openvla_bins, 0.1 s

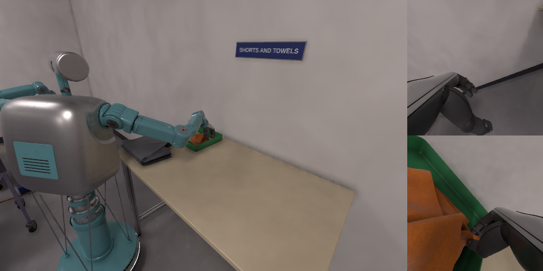R 41 26 1313, 5 93 37, 71 -29 64, 3, tips 17 40 122, 21 59 125, 5 57 124. L -975 -173 1325, 0 87 50, -27 48 -83, 68, tips 15 -5 124, 21 -88 125, 4 -88 125. Base. Camera 1438, 2 -91 -42

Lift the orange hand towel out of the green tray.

127 121 125 130 128 128 0 128 128 128 128 128 128 128 128 128 128 128 128 128 128 128 178 128 128 128 128 128 128 128 128 128 128 128 128
